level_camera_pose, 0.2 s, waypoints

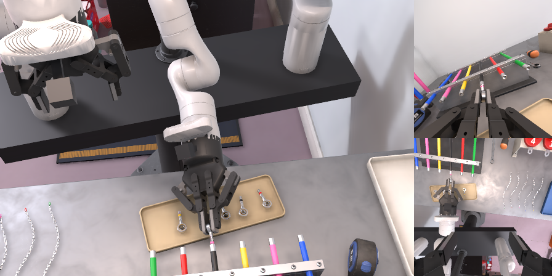R -174 455 385, 0 100 0, -97 0 -23, 85. L -1 712 324, 10 14 -99, -92 39 -4, 9. Camera 1609, -1 82 57, 100 1 0
R456614346500600500403500477085 L500678331510514401408539496009

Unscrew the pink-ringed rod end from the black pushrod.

L500678331510515402401492489009
